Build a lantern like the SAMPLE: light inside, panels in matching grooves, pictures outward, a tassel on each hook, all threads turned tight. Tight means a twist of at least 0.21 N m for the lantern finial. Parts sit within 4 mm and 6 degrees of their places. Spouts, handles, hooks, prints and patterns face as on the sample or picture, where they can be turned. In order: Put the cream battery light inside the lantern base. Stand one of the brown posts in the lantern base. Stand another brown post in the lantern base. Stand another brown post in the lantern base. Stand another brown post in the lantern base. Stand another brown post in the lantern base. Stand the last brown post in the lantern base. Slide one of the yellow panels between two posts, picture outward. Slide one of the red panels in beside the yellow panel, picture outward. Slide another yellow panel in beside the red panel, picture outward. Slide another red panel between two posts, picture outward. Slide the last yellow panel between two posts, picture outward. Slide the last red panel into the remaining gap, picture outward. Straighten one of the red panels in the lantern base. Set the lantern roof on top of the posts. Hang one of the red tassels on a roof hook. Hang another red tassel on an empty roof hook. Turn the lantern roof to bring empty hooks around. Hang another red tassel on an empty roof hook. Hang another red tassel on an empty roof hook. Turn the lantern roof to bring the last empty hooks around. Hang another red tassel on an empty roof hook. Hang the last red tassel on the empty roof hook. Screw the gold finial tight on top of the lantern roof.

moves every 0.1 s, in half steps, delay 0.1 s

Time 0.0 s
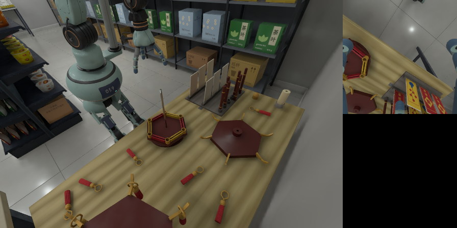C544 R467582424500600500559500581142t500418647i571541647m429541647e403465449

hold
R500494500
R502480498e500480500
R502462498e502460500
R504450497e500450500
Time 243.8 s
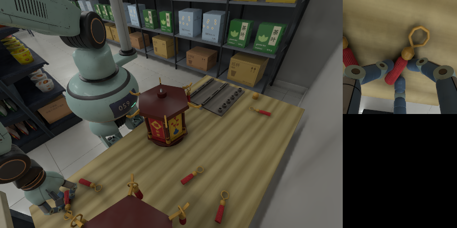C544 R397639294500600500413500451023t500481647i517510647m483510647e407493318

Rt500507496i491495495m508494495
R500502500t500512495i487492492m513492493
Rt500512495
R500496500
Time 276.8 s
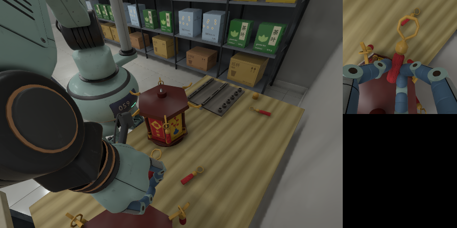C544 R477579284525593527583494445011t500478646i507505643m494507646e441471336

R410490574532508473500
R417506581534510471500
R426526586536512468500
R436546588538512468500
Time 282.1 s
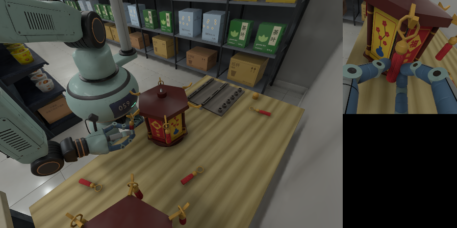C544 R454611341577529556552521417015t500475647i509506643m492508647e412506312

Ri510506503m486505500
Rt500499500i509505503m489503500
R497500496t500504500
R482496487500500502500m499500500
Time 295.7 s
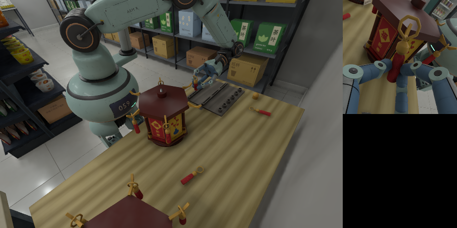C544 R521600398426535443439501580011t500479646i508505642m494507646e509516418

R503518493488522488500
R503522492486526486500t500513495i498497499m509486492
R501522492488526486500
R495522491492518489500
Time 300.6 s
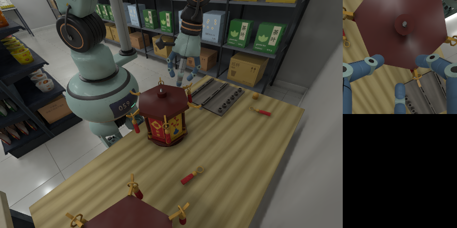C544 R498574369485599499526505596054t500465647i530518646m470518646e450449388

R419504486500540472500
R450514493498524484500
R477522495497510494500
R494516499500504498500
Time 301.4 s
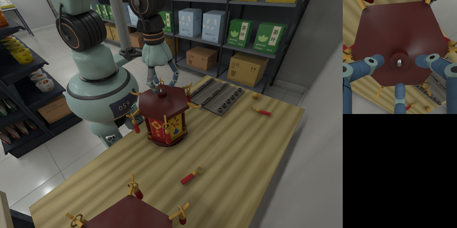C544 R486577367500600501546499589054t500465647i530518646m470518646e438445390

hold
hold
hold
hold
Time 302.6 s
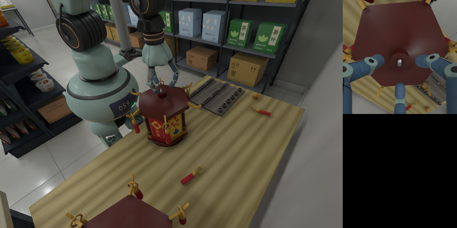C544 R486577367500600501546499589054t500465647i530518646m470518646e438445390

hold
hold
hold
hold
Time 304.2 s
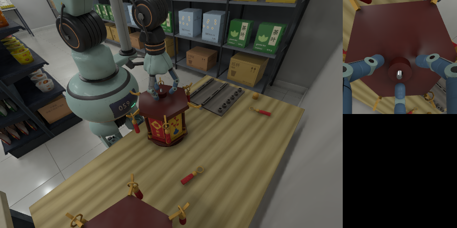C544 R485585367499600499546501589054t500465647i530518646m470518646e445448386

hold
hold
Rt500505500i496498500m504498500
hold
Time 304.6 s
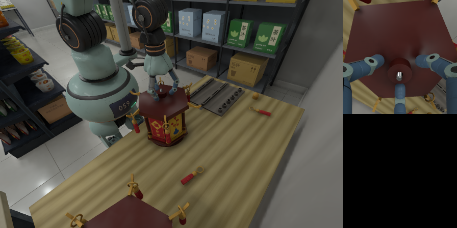C544 R485585367499600499546501589054t500465647i530518646m470518646e446448386

Rt500505500i496498500m504498500
Rt500505500i496498500m504497500
Rt500505500i497498500
Rt500505500i497497500m504498500
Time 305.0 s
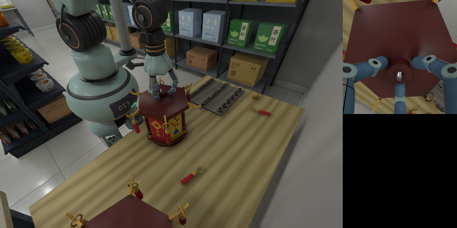C544 R485585367499600499546501589041t500472647i525515646m475514646e446448386

Rt500505500i497497500m504498500
Rt500505500i496498500m504498500
Rt500505500i496498500m504498500
Rt500499500i496498500m499500500
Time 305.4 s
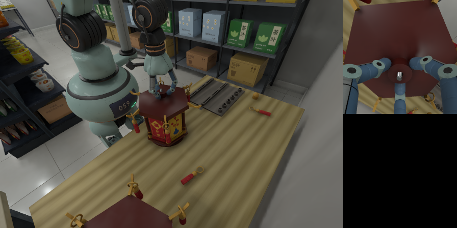C544 R485585367499600499546501589032t500477647i521512646m479513647e446448386

Rt500499499i499499500m499500500
Rt500506498i495497498m506496498
Rt500512496i490494495m512493495
Rt500509498i494496497m508495497
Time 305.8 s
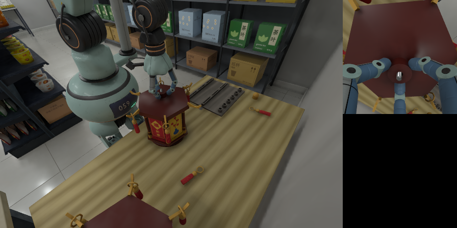C544 R485585367499600499546501589030t500478647i520511646m479512646e446448386

R500496500t500509497i492495496m509495496
R500488500t500509496i490494495m510494495
R500482500t500511496i489493495m512493495
R500480502t500510496m511493495
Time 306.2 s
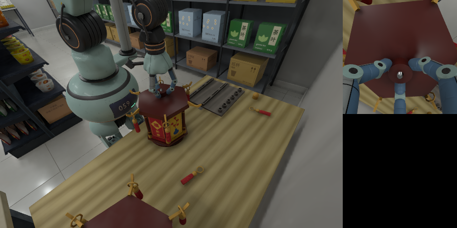C544 R485583367499600499546501589029t500478647i520511646m480512646e444447387

R500484502500498500500
R500490500500492500500t500511495i488493494m512492494
R500496500500482500500t500512494i486492493m514491493
R500500500500472500500t500511495i488493494m512492494
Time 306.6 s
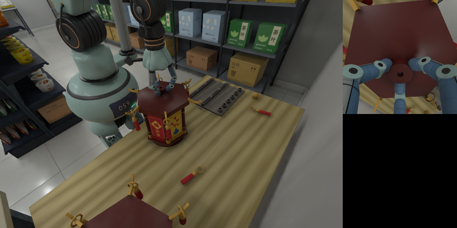C544 R485581367499600499539501592029t500479646i520512646m480512646e441446388

R500500500502462500500t500509496i490493495m510493495
R500500500502452500500
R500498500500446500500
R500498500500442500500t500511496i488492494m512492494
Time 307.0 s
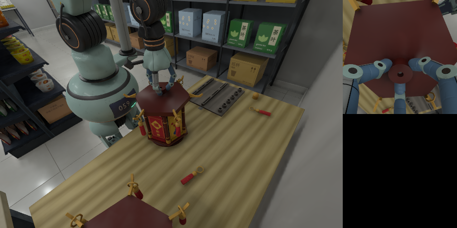C544 R485581367499600500506500600029t500478646i520511646m480512646e442446388

R500500500500440500500t500512495i486491493m514491493
R500500500500442500500t500513494i485490492m515491492
R500498500500448500500
R500498500500456500500
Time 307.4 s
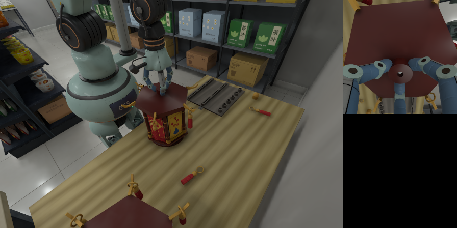C544 R485581367499600500463500593029t500479646i520511646m480512646e442446388

R500500500500466500500
R500500500500478500500t500511496i487492494m512492495
R500500500500488500500t500509497i489493495m510493496
R500504500500494500500
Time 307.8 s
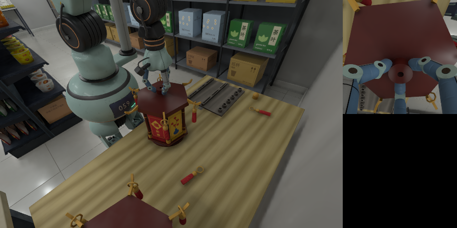C544 R485581367499600499446500584029t500478646i520511646m480512646e442446388

R500510500i490493495
R500514500t500511496i489493495m511493495
R500514500t500512495i487492494m513492494
Rt500513494i486491493m514491493
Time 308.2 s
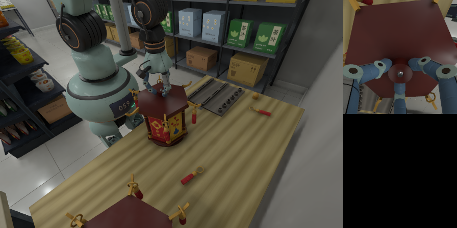C544 R485584367499600499446500584029t500478647i520511646m480511646e444447387

Rt500514494i485490492m515491492
hold
Rt500513494
hold
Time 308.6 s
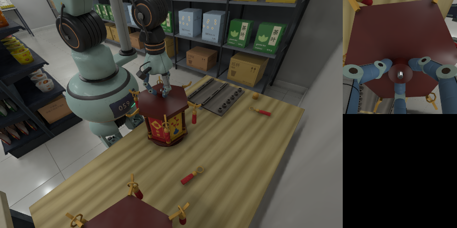C544 R485584367499600499446500584029t500479646i520511646m480512646e445447387

hold
hold
R498498500500502500500
R500500500
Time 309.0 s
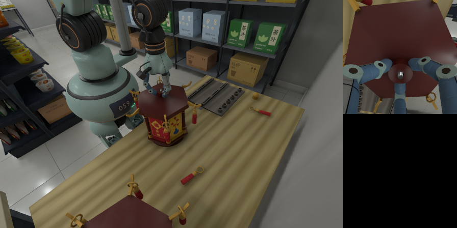C544 R485584367499600499446500584029t500479646i520511646m480512646e444447387

R500504500500502500500
R500508500
hold
hold
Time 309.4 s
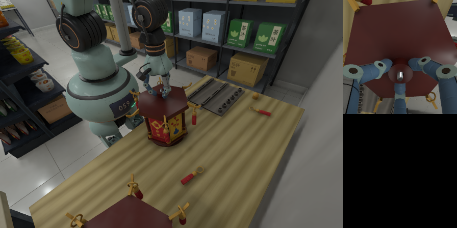C544 R485585367499600499447500585029t500479646i520511646m480512646e446448386

hold
hold
R500500500
hold
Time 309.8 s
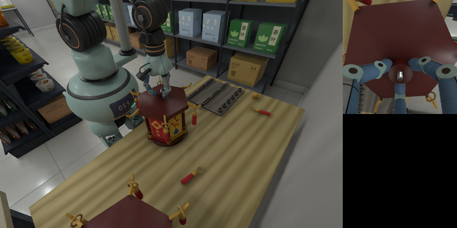C544 R485585367499600499447500585029t500479646i520511646m480512646e446448386

hold
Rt500510496i487492494m511492495
Rt500504498i495497498m504497498
Rt500499500i501500500m499500500
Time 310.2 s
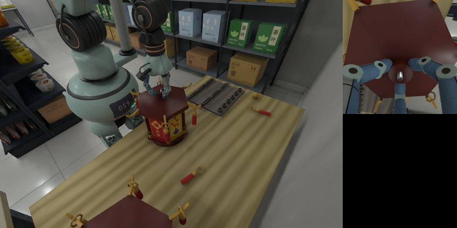C544 R485585367499600499447500585030t500478646i520511646m480512646e446448386

R500502500t500497500i503501500m498502500
Rt500495500i504502500m496502500
Rt500490500i508505500m492504500
R500500500t500492500i506504500m494503500
Rt500495500i503502500
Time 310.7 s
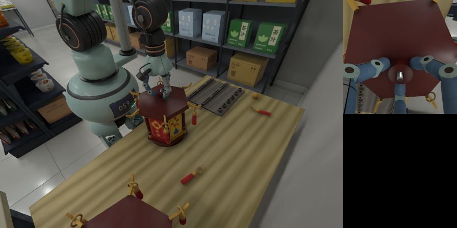C544 R485585367499600499447500585043t500470647i526515646m474515646e446448386

R500496500t500499500
R502480500
R508460497500502500500
R525464492500510500500
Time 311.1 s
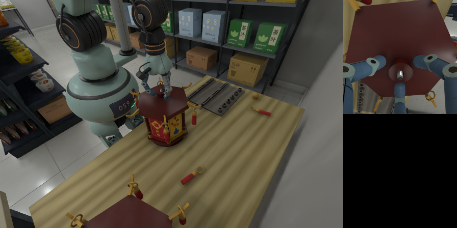C544 R486582367499600499447500585048t500468647i527516646m472516646e442446388

R550478484500518500500
R579496474500528500500
R601510469500536498500
R609520470500540498500
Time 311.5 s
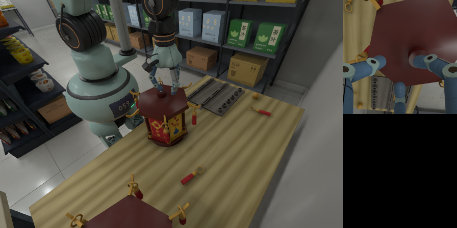C544 R499578363499600499462500592048t500468647i527516646m472516646e451450385

R613524471500542498500
R613530473499542496500
R612536475499542496500
R610544478499542496500
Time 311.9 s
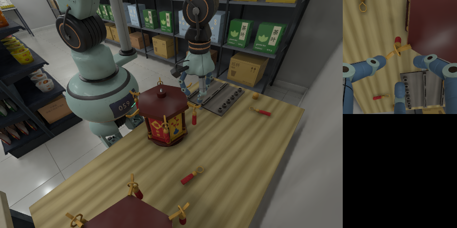C544 R523584356500600499492501600048t500468647i527516646m472516646e469460379

R607552482502542498500
R601560485502540498500
R595568486500538498500
R589578487500536498500
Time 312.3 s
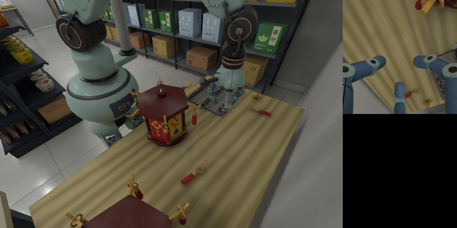C544 R546596352500600500523500597048t500468647i527516646m472516646e487478374

R583586490500536498500
R574590493500534498500
R562588497500532500500
R544570500500524500500
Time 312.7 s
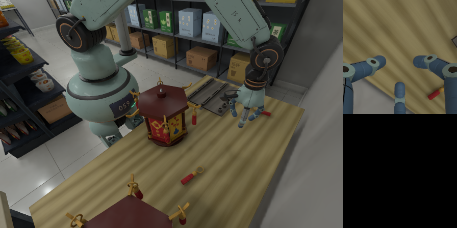C544 R563615351500600500548500588048t500468647i527516646m472516646e500500372

R528552500500516498500
R514526500499510496500
R504510501500504498500
hold
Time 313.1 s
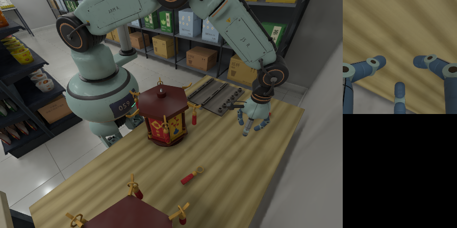C544 R569624351500600500558500582048t500468647i527516646m472516646e503508372

R500500500
hold
B500503500
B501507500
B502512500
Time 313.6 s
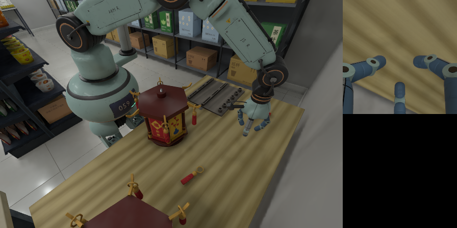C544 R569624351500600500558500582048t500468647i527516646m472516646e504508373

B502517500
B502521499
B503526499
B503530499
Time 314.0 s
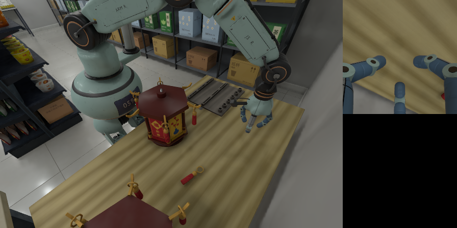C544 R574624357500600500558500582048t500468647i527516646m472516646e510508379

B504532500
B504534500
B504536499
B504536499
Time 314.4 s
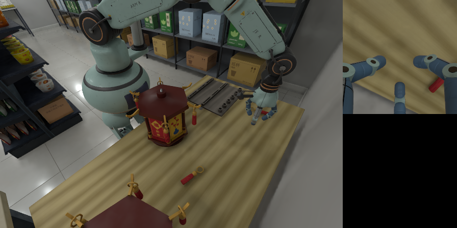C544 R584624367500600500558500582048t500468647i527516646m472516646e520508390

B504536499
B504535499
B504534499
B504532500
